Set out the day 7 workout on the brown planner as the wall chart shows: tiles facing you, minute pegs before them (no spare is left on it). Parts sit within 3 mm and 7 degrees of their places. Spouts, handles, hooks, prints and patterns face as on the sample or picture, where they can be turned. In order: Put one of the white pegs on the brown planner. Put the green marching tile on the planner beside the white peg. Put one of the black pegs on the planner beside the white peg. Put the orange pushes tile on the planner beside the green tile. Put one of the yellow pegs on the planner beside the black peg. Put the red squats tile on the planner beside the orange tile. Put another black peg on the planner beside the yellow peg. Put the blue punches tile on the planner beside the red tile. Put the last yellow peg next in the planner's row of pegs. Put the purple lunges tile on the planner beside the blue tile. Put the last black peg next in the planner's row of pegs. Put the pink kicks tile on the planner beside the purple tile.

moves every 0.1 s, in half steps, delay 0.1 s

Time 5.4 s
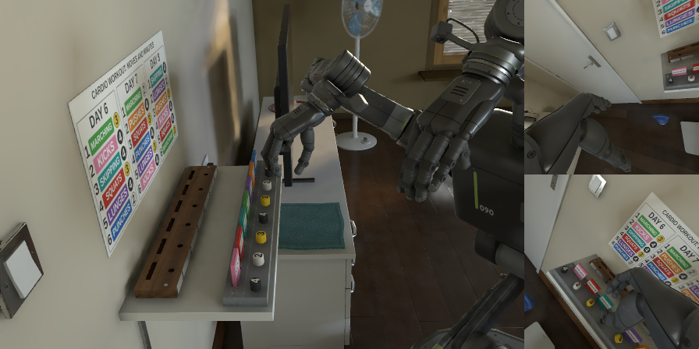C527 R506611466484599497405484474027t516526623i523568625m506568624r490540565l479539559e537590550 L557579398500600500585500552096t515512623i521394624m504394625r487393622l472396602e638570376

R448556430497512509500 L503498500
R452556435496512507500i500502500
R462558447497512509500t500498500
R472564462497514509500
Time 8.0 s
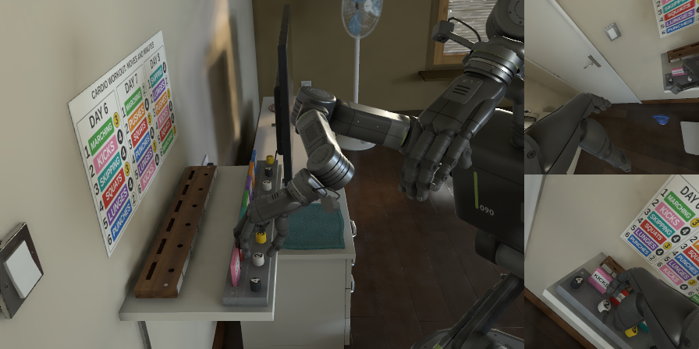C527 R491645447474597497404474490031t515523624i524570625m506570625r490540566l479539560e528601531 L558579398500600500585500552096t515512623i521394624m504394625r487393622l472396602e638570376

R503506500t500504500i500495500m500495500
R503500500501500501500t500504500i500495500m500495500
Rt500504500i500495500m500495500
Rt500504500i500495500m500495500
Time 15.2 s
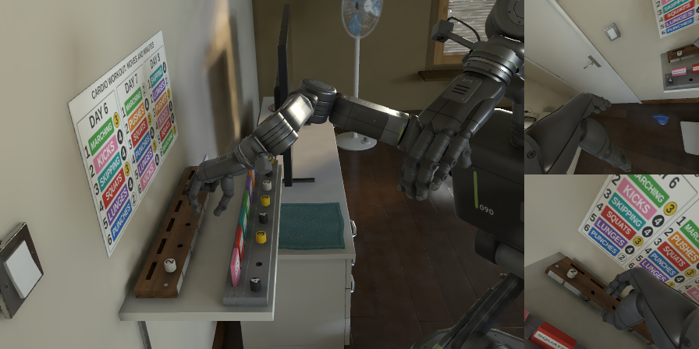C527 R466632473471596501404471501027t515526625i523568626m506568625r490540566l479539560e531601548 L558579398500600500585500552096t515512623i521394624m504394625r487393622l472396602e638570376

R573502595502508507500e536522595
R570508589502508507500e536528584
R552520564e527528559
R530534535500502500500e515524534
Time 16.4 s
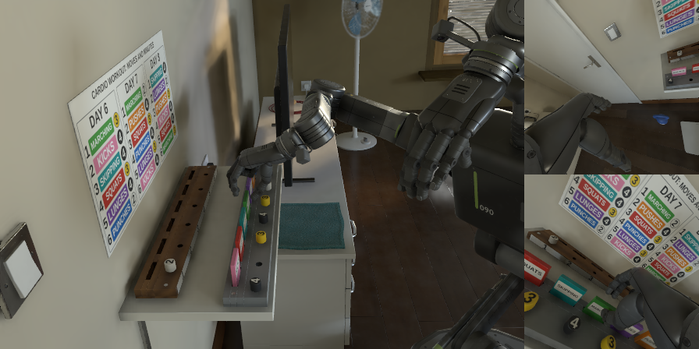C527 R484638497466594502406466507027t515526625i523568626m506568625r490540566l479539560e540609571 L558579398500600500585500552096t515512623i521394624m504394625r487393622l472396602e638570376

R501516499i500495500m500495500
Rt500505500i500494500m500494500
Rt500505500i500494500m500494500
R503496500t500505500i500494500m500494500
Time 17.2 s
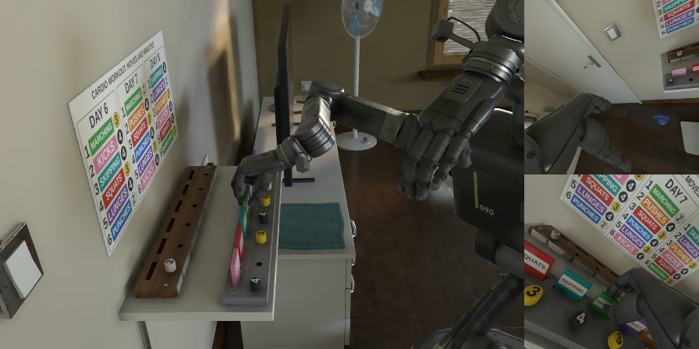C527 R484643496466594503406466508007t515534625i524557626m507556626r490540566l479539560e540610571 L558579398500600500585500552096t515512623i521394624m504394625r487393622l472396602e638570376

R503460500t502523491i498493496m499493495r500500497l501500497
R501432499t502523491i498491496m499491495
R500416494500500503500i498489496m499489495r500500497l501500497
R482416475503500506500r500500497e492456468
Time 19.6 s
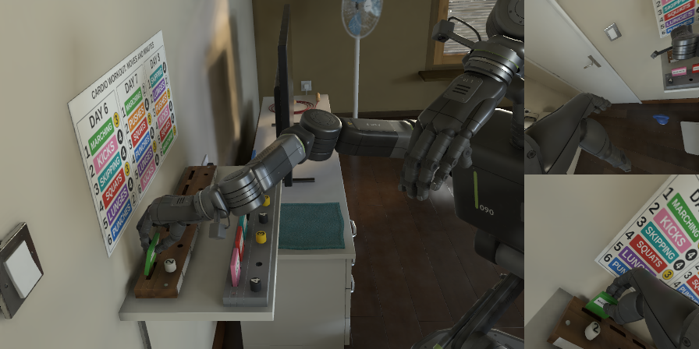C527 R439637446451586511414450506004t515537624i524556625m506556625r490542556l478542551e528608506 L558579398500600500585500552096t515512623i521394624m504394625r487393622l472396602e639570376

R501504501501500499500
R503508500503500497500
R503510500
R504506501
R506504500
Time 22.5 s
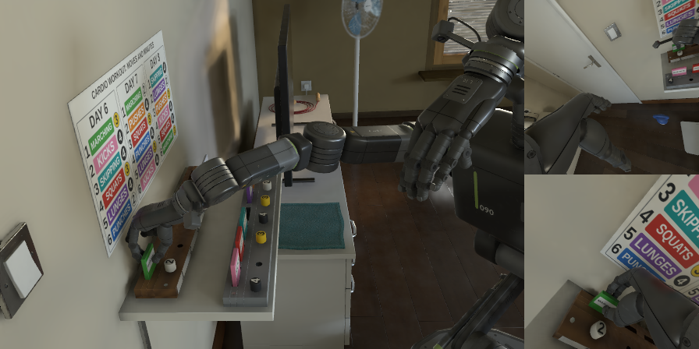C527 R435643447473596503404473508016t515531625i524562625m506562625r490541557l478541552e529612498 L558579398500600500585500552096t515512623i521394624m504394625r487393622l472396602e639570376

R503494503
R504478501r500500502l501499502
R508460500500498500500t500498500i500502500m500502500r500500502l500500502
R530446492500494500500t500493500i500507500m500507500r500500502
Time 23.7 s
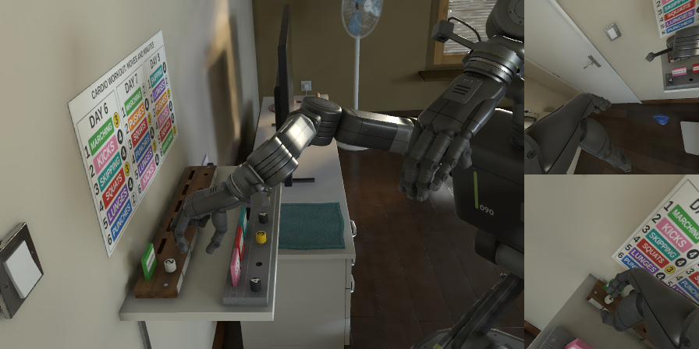C527 R465632436473596499404473497032t515523625i524570625m506570626r490540566l479539560e529601513 L558579398500600500585500552096t515512623i521394624m504394625r487393622l472396602e639570376

R605502465500490497500
R588524471
R567548479500494500500
R535558489
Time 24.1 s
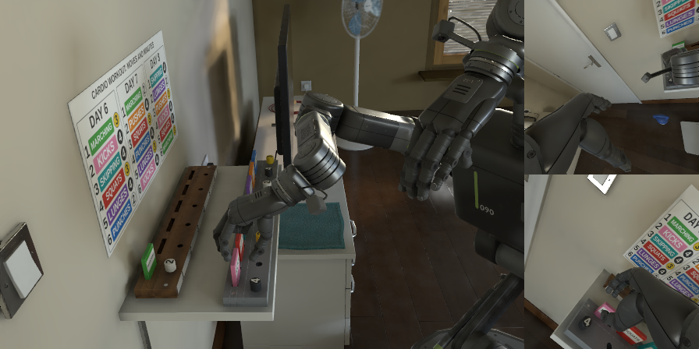C527 R485634429474596497404473492032t515523625i524570625m506570626r490540566l479539560e529599512 L558579398500600500585500552096t515512623i521394624m504394625r487393622l472396602e638570376

R514550497
R503528500
R501510501
hold
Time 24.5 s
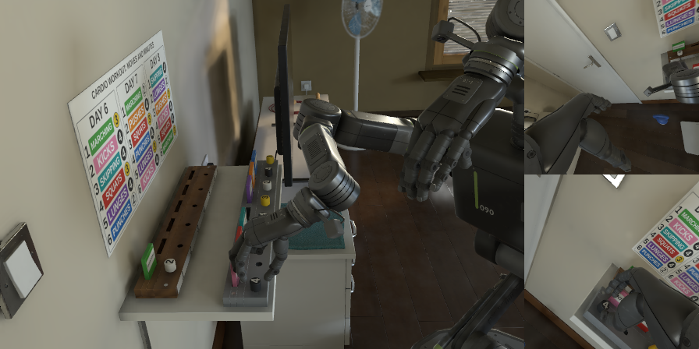C527 R490644428474596497404473490032t515523625i524570625m506570626r490540566l479539560e528603512 L558579398500600500585500552096t515512623i521394624m504394625r487393622l472396602e638570376

hold
hold
R501508501
R501518501t500504500i500497500m500497500
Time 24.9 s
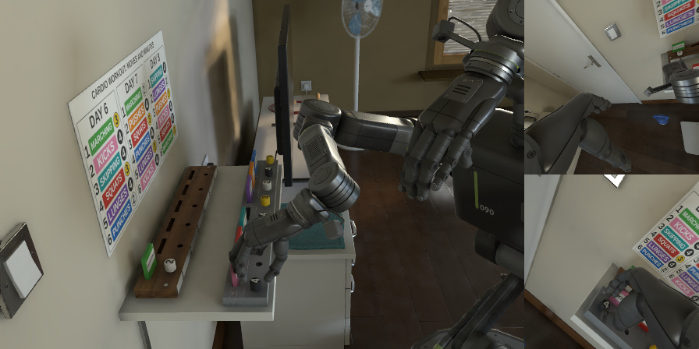C527 R490644428474596497404473490032t515523625i524570625m506570626r490540566l479539560e528603512 L558579398500600500585500552096t515512623i521394624m504394625r487393622l472396602e638570376

R501520501t500506500i500495500m500494500
R501514501t500506500i500495500
R501506501t500505500i500495500m500494500
Rt500505500i500495500m500494500
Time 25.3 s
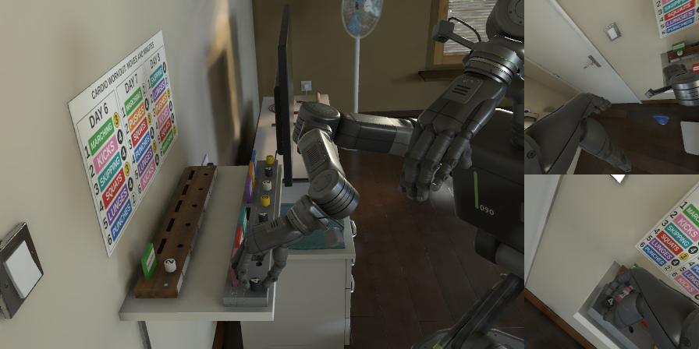C527 R490648428474596497404474490022t515529625i524565625m506565626r490540566l479539560e528604512 L558579398500600500585500552096t515512623i521394624m504394625r487393622l472396602e638570376

Rt500505500i500495500m500494500
Rt500500499i500494500m500500499
Rt500499499i500494500
R501496501t500508498i499498499m500495498l500500499
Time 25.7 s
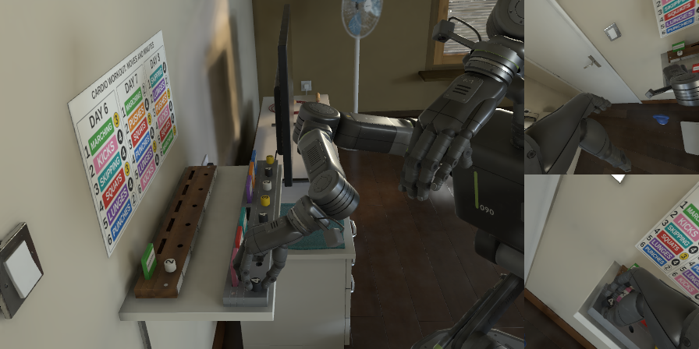C527 R490648428474596497404473490017t515529625i524560626m506563626r490540566l479539560e528605512 L558579398500600500585500552096t515512623i521394624m504394625r487393622l472396602e638570376

R501480501t502517496i499496498m500491498r500500498l500500498
R501458501m500492498r500500497l501500497
R501432501t502517495i499494498m499492497
R499418504t501517495m499491496r500500497l501501497
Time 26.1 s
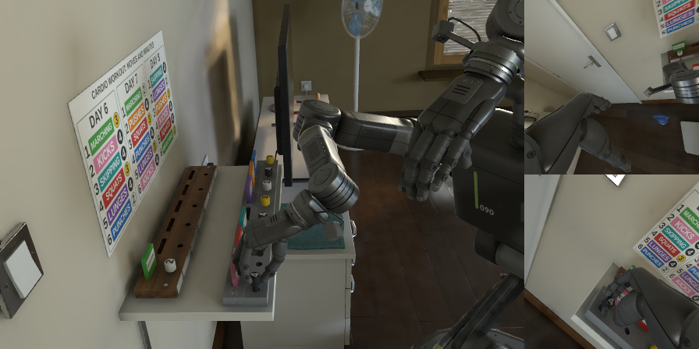C527 R489643428474596497404474490014t516531625i524560626m507562626r490540564l479539558e528603512 L558579398500600500585500552096t515512623i521394624m504394625r487393622l472396602e638570376

R486418517502500504500r500500497
R470432535502502510500i498493497l500500497
R447462555502502513500t500516495m500491496r500500497l500500498
R429488571502502513500
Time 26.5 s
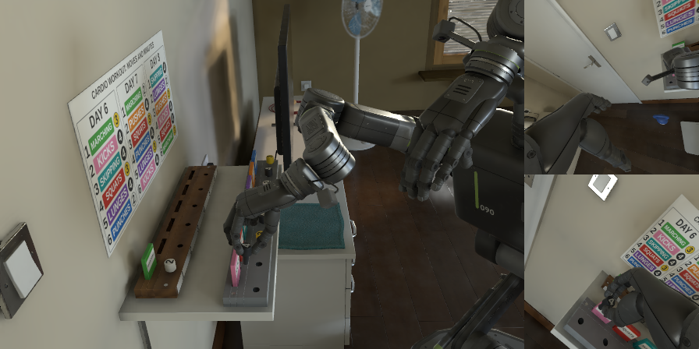C527 R485628432470595498405470490014t516532625i524560625m506561626r491540561l479539555e530597514 L558579398500600500585500552096t515512623i521394624m504394625r487393622l472396602e638570376

R421502580500500511500r500501497l500501498e492510567
R423504581500500511500
R424504579500500511500
R424504577502500513500i499494498r499501498l500501499
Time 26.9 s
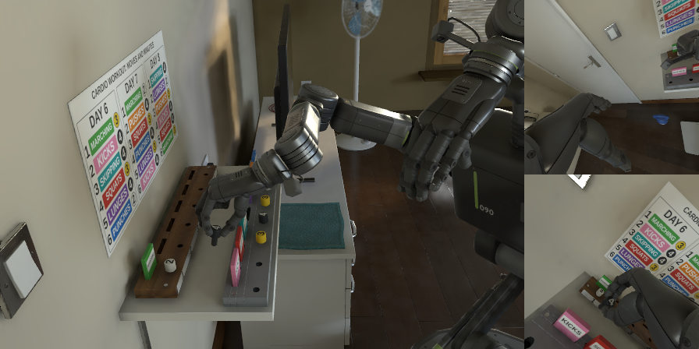C527 R469629447462593499408463490014t516532625i523560625m506561625r491540558l479540552e529598527 L558579398500600500585500552096t515512623i521394624m504394625r487393622l472396602e638570376

R422506578502502513500
R424510577500502511500
R439532564500500508500
R457554545502500507500t499516495m500491496r500502499l500501499
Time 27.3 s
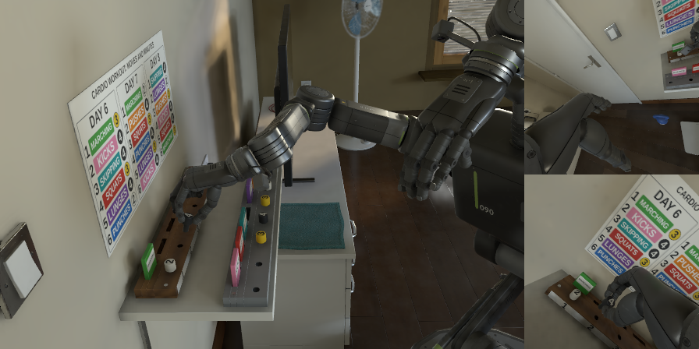C527 R454631463456590500411456491014t516532625i524560625m506561625r490541556l478541552e528603538 L558579398500600500585500552096t515512623i521394624m504394625r487393622l472396602e638570376

R476560525
R493548507
R503524500
Rm500490496
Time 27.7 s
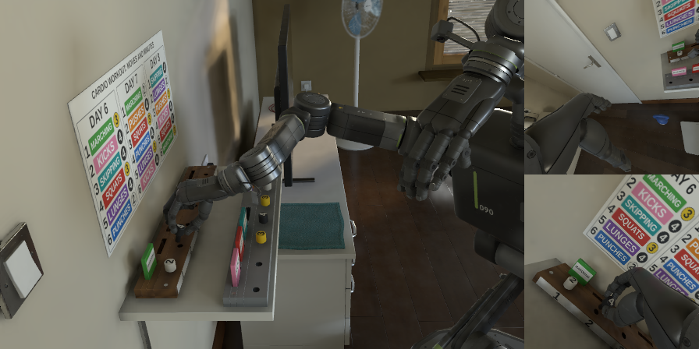C527 R449642467454589501412454490014t515532625i524560625m506561625r490543556l478542551e527608542 L558579398500600500585500552096t515512623i521394624m504394625r487393622l472396602e638570376

hold
hold
hold
R503504497506494500500
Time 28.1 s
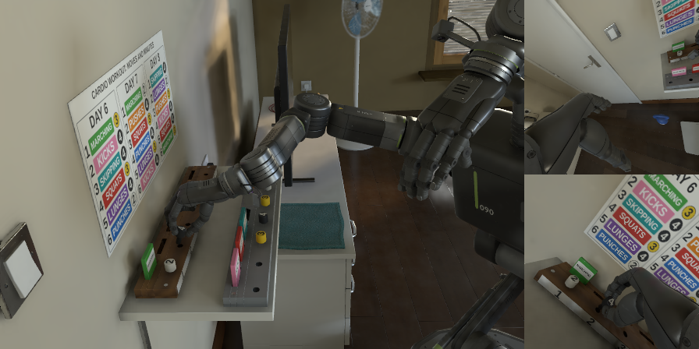C527 R449642467454589500412454491014t515532625i524560625m507561625r490543556l478542551e527609542 L558579398500600500585500552096t515512623i521394624m504394625r487393622l472396602e638570376

R503508497510490498500
R501510499510492498500
R503506500
R506502500
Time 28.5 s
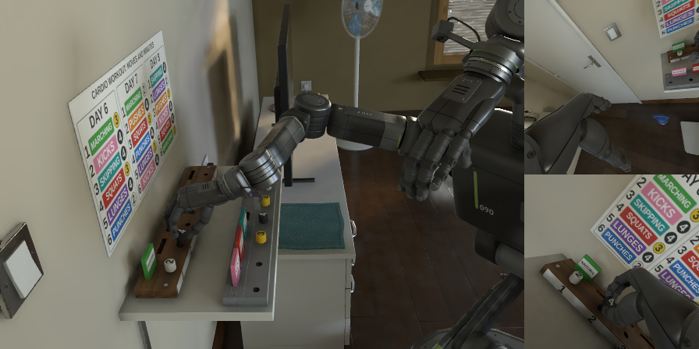C527 R449644467454589503412455484014t515532625i524560625m507561625r490543556l478542551e527609542 L558579398500600500585500552096t515512623i521394624m504394625r487393622l472396602e638570376

R508500500
R508500500
R507498498499500499500
R500498500498500487500
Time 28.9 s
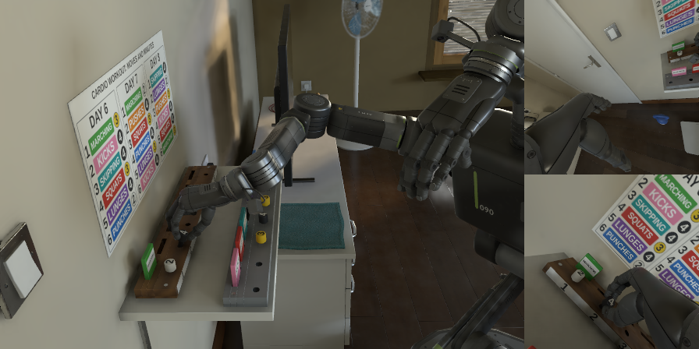C527 R450645467454589503412455484014t515532625i524560625m507561625r490543556l478542551e527609542 L558579398500600500585500552096t515512623i521394624m504394625r487393622l472396602e638570376

R493498502498500476500
R489502500499500469500t500518494m499488495
R487506499498500470500t500520493i499493498m499487494
R493504499498500479500t501522492i499492498m499486494
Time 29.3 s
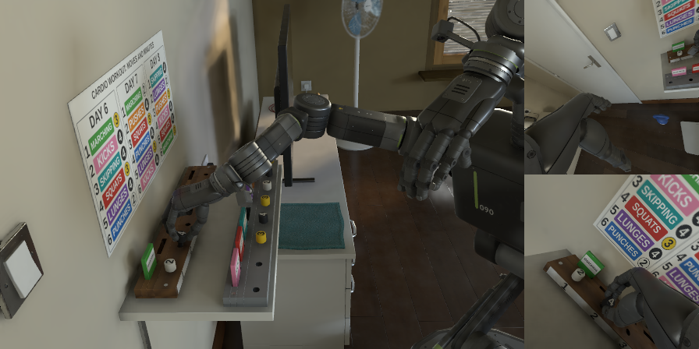C527 R449646467469595502406470484014t515532625i524560625m507561625r490543556l478542551e527609540 L558579398500600500585500552096t515512623i521394624m504394625r487393622l472396602e638570376

hold
hold
hold
R499502501498500493500
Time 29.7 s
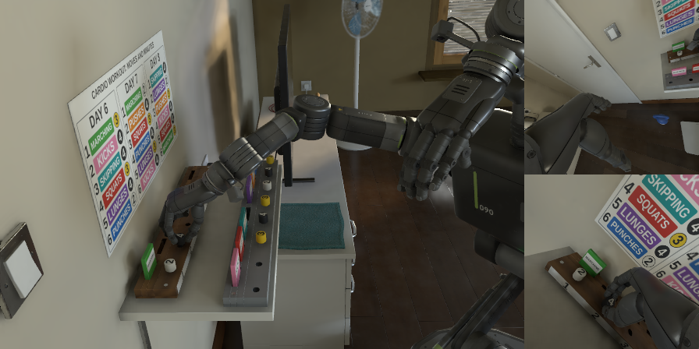C527 R448646467475597501404476484013t515532625i524559625m507561625r490543556l478542551e526608538 L558579398500600500585500552096t515512623i521394624m504394625r487393622l472396602e638570376

R494510500500500486500t500517494i499495498m499490495
R496508499500500489500t500506499i500498500m500496499
R500502500500500494500t500499500i500501500m500501500
Rt500499500i500502500m500501500
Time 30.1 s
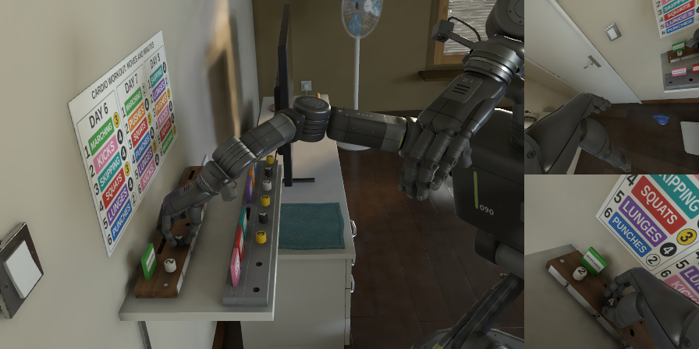C527 R447648467482598501403482485015t515531625i525559625m507561625r490543556l478542551e526609536 L558579398500600500585500552096t515512623i521394624m504394625r487393622l472396602e639570376

Rt500499500i500502500m500502500
Rt500498500i500503500m500502500
Rt500495500i500506500m500506500r500499501l500499501
Ri499506500r500499502
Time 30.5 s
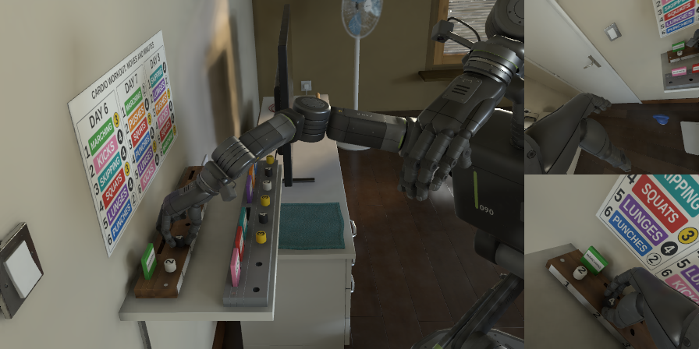C527 R447648467483598501403483485019t515529625i525562625m507564626r490543556l478542551e526609536 L558579398500600500585500552096t515512623i521394624m504394625r487393622l472396602e638570376

Rm499503500r500498506l501498505
Rr500499505l500499503
R503492500t500501500r500499503l501498506
R503474500r500498503
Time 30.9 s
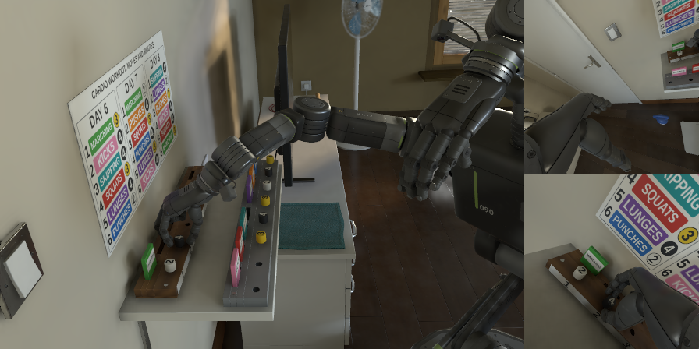C527 R447648467482598501403483485028t515525625i524568625m506568625r490541561l478540555e526609536 L558579398500600500585500552096t515512623i521394624m504394625r487393622l472396602e638570376

R504450501r500498503l501499504
R509424508499504504500r500499503
R518414525499508507500m500499500
R535436559499510507500r500501501l500500501
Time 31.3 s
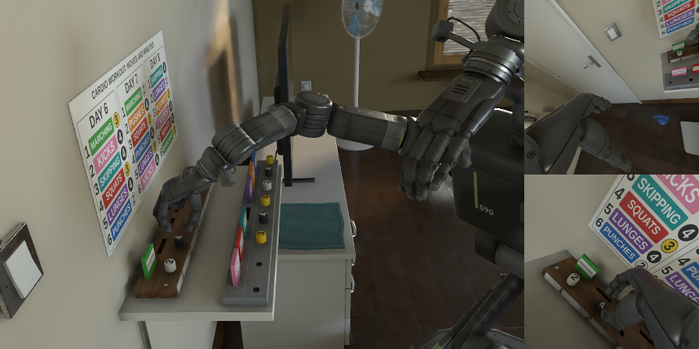C527 R448638468481598501403481486027t515526625i524568625m506568625r490539564l479539559e527606536 L558579398500600500585500552096t515512623i521394624m504394625r487393622l472396602e639570376

R553470589499508507500r500501501e525490596
R562494609499508507500r500501501
R565498609497508506500
R563500608497510506500r500500501
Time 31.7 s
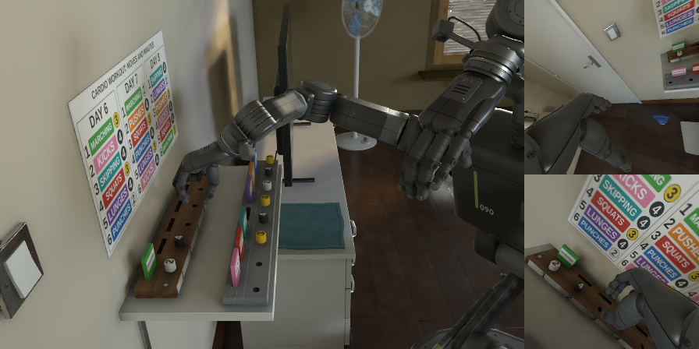C527 R458632486475597501403476492026t515526625i524568625m506567625r490540565l479539560e532603553 L558579398500600500585500552096t515512623i521394624m504394625r487393622l472396602e639570376

R565500606497510506500
R565500606500508506500
R566498607500508506500
R565498609500508506500
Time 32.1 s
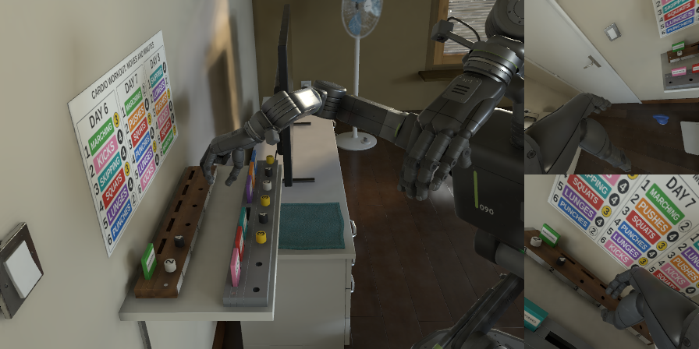C527 R470632507471596501404471499026t515526625i524568625m506567625r490540566l479539560e541610574 L558579398500600500585500552096t515512623i521394624m504394625r487393622l472396602e638570376

R565498609497510506500
R563502608497510506500
R559508598500508506500
R543522571500506503500
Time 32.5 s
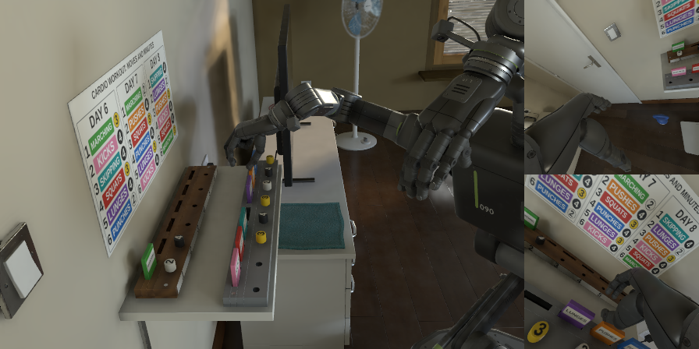C527 R482633528467594501406467505026t515526625i524568625m506567625r490540566l479539560e555621590 L558579398500600500585500552096t515512623i521394624m504394625r487393622l472396602e638570376

R525534538
R510526513e517520508
R503510503e506510500
Re500504500
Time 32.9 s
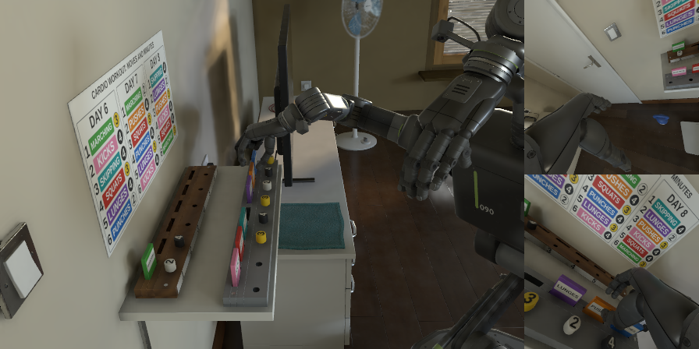C527 R486638536466594502406466507026t515526625i524568625m506567625r490540566l479539560e565629596 L558579398500600500585500552096t515512623i521394624m504394625r487393622l472396602e638570376

hold
hold
R504510498
R501522499501500501500t500504500i500497500m500497500
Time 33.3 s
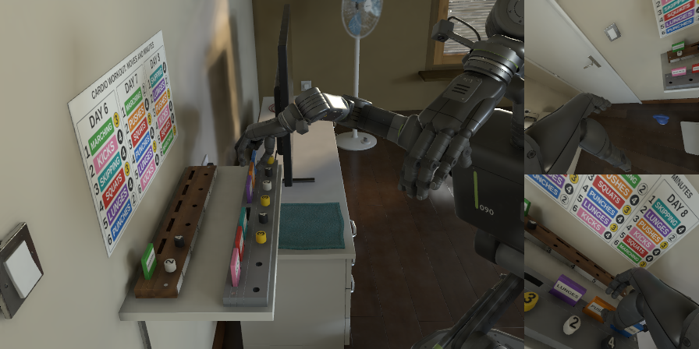C527 R486638536466594502406466507026t515526625i524568625m506567625r490540566l479539560e565630596 L558579398500600500585500552096t515512623i521394624m504394625r487393622l472396602e638570376

R501524499t500507500i500495500m500495500
R501516499i500495500m500495500
Rt500506500i500494500m500495500
R503500500t500506500i500494500m500495500
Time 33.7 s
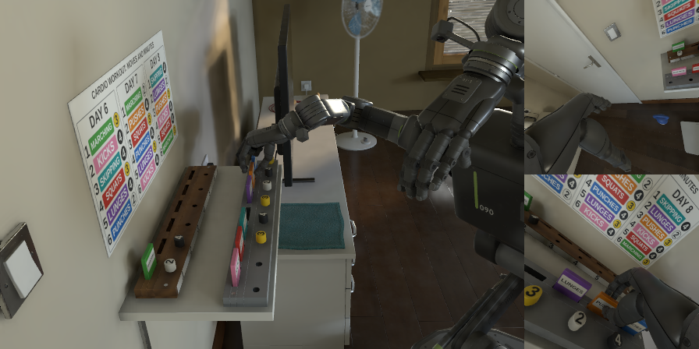C527 R486643535466594502406466507016t515532625i524563626m506562626r490540566l479539560e566630597 L558579398500600500585500552096t515512623i521394624m504394625r487393622l472396602e638570376

Rt500506500i500494500m500495500
Rt500506500i500494500m500494500
Rt500503499i500498499m500499499
R501494499t501510496i499495498m500496497r500500499l500500499
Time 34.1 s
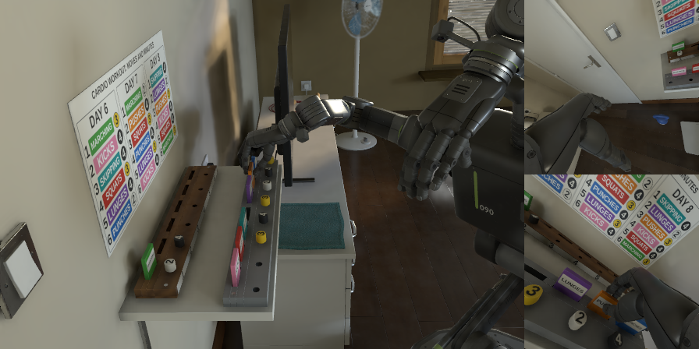C527 R486643536466594502406465507007t515536626i524558626m506558626r490540566l479539560e566631597 L558579398500600500585500552096t515512623i521394624m504394625r487393622l472396602e638570376

R501478499t502519493i498493497m500493496r500500497l501500497
R501456499t502524490i498490496m499490495
R503430500t502522491r500500497
R500414494i498489496m499490495r500500497l501500497
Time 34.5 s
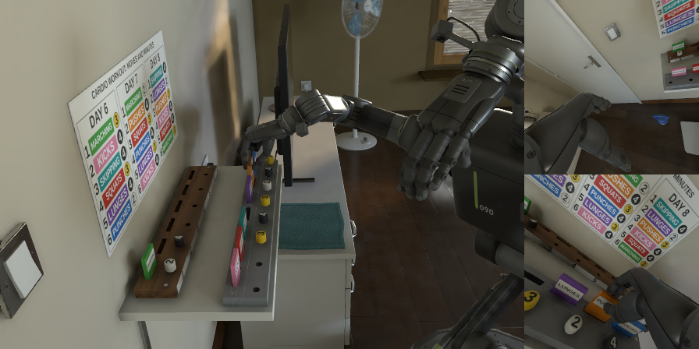C527 R486638536466594502406466507004t515538624i524557625m506557625r490540563l479539557e565630596 L558579398500600500585500552096t515512623i521394624m504394625r487393622l472396602e638570376

R485420469502500504500
R466436440504502507500r500500497
R450464416506502508500r500500497l500500498e437436442
R443484406504502507500e436436433
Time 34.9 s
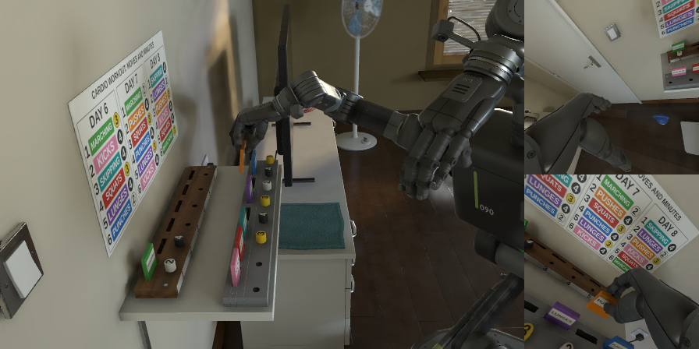C527 R481624528463593504407463507004t515538624i524557625m506557625r490540560l480539555e556622591 L558579398500600500585500552096t515512623i521394624m504394625r487393622l472396602e638570376

R440494404503500508500e442444431
R440498404503500508500m500491496r500501498l500501498
R440498401503500508500
R441498402503502506500
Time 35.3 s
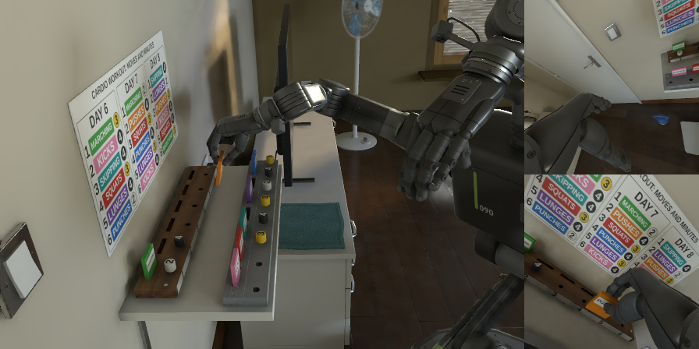C527 R468623509459591507409459506004t515538624i524557625m506557625r491540558l479539552e544610577 L558579398500600500585500552096t515512623i521394624m504394625r487393622l472396602e638570376

R440498401503502506500r499501499l500501499
R440496401502500507500
R440496401503500508500
R440496404503500508500t503521491r500502499l500501500e469482393
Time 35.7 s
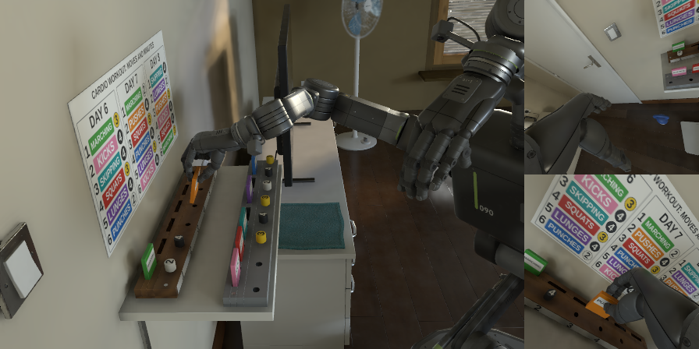C527 R455623490456589509411455506004t515538624i524557625m507557625r490541557l479541551e534604557 L558579398500600500585500552096t515512623i521394624m504394625r487393622l472396602e638570376

R440500404503500508500e473488386
R444506408503500508500e481498387
R457536429
R472560454
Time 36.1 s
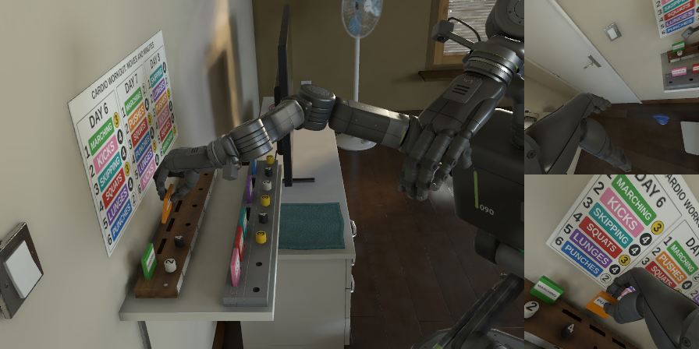C527 R443624471452587512413451505004t515538624i524557625m507557625r490543556l478542551e528601536 L558579398500600500585500552096t515512623i521394624m504394625r487393622l472396602e638570376

R488566483
R497552497
R503528503
hold
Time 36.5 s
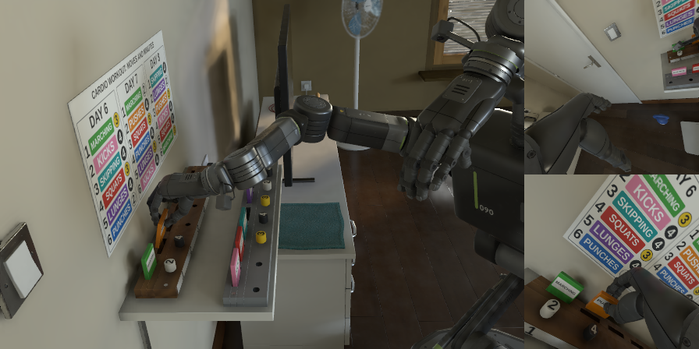C527 R440636467452587512413451505004t515538624i524557625m507557625r490543556l478542551e526606529 L558579398500600500585500552096t515512623i521394624m504394625r487393622l472396602e639570376

R503498500
hold
hold
R504504501499502501500
R504508501496502502500
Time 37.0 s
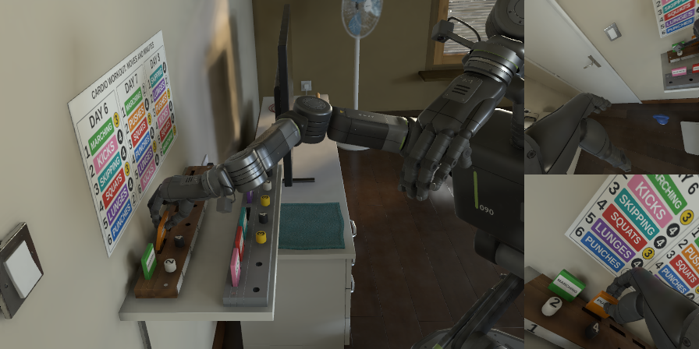C527 R440637467451587511413451505004t515538624i524557625m507557625r490543556l478542551e526607530 L558579398500600500585500552096t515512623i521394624m504394625r487393622l472396602e639570376

R504510501
R504506501
R506502500
R507498496
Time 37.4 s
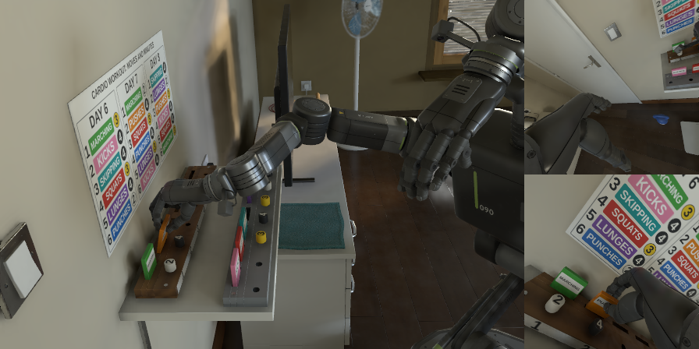C527 R441639467451587510413450507004t515538624i524557625m507557625r490543556l478542551e526608530 L558579398500600500585500552096t515512623i521394624m504394625r487393622l472396602e638570376

R508496494
R508496494
R501498499497500492500
R490500502493498482500
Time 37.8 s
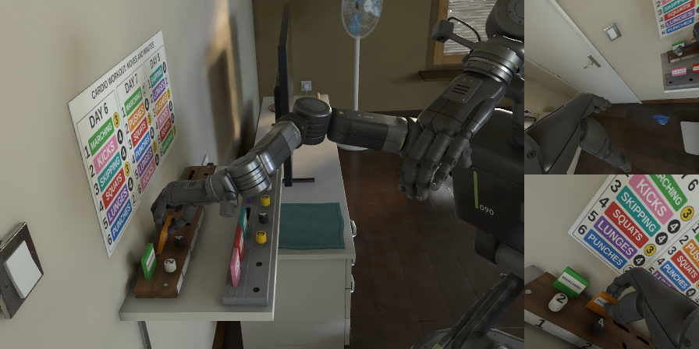C527 R442639466451587510413451507004t515538624i524557625m507557624r490543556l478542551e526608530 L558579398500600500585500552096t515512623i521394624m504394625r487393622l472396602e638570376

R483504506490498473500
R480508509491498472500
R486504506494500480500
hold
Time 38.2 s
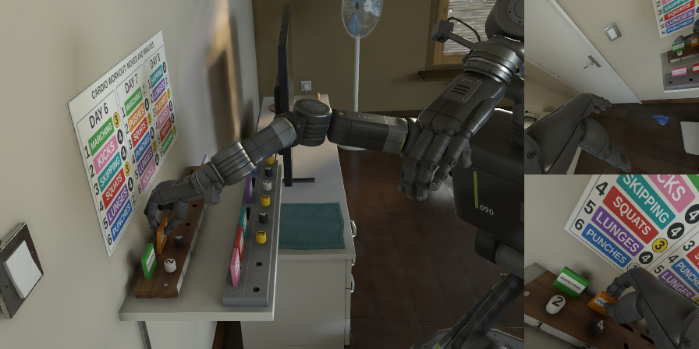C527 R439641467467594504406467509004t515538624i524556625m507557624r490543556l478542551e526608528 L558579398500600500585500552096t515512623i521394624m504394625r487393622l472396602e638570376

hold
hold
hold
R496504504497500494500
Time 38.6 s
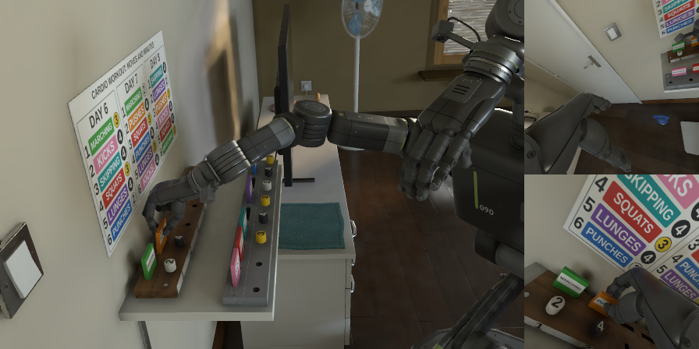C527 R438641467469595504406468509004t515538624i524556625m507557624r490543556l478542551e526609527 L558579398500600500585500552096t515512623i521394624m504394625r487393622l472396602e638570376

R490510507493500490500t503516494i498492497m499493498
R492510506t501506498i499497499m500498499
Rt500499500i500501500m500501500
Rt500499500i500501500
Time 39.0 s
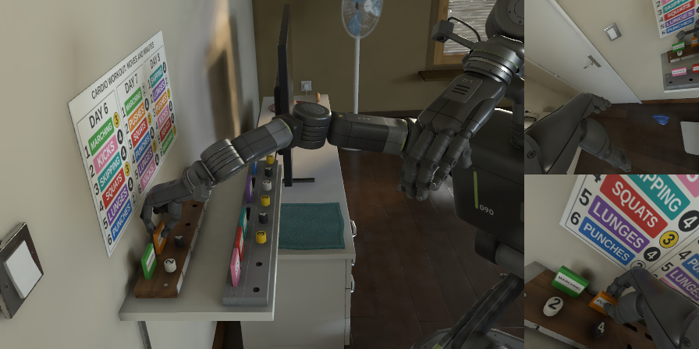C527 R437643468473596500404473510005t515537624i524557625m507558625r490543556l478542551e525610526 L558579398500600500585500552096t515512623i521394624m504394625r487393622l472396602e639570376

R503498500501500499500t500499500i500502500m500502500
Rt500498500i500502500m500502500
Rt500495500i500505500m500505500r500499501l500499501
R503496500t500495500r500497503l500499504
Rm500502500r500498506l500499503
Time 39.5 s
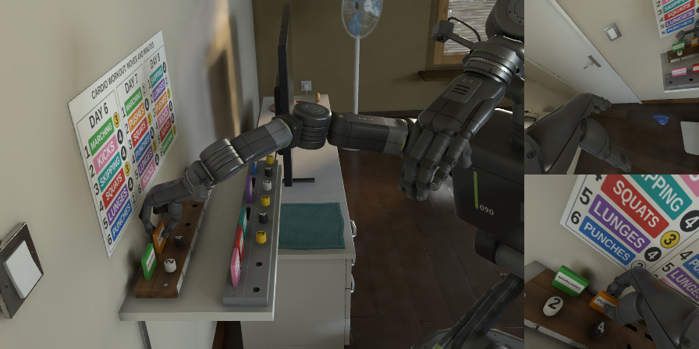C527 R437643468474596501404474510011t515534624i524560625m507561625r490542556l478541551e525610526 L558579398500600500585500552096t515512623i521394624m504394625r487393622l472396602e638570376

Rr500499504l501499506
R503494500r500500503l501499504
R503480500m499500500r500500502l501499504
R507462501t500497500i500502500m499503500r500500502l500500502
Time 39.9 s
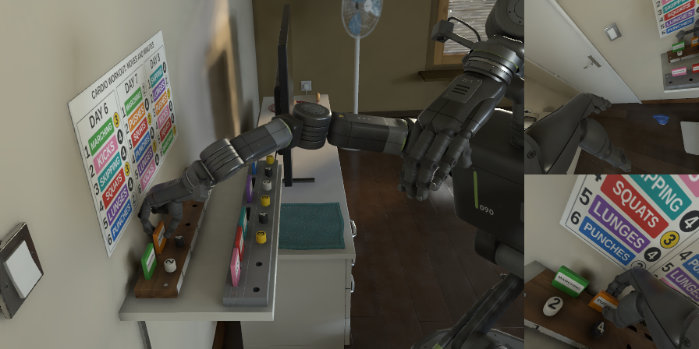C527 R437643468474596501404474510017t515530624i524563625m507563625r490540561l479540557e525610526 L558579398500600500585500552096t515512623i521394624m504394625r487393622l472396602e638570376

R528446499500494500500t500493500i500507500m500507500r500500502
R554442499500490500500r500500502l500500501
R582458501501488501500r500500502
R602480501500490500500r500500502
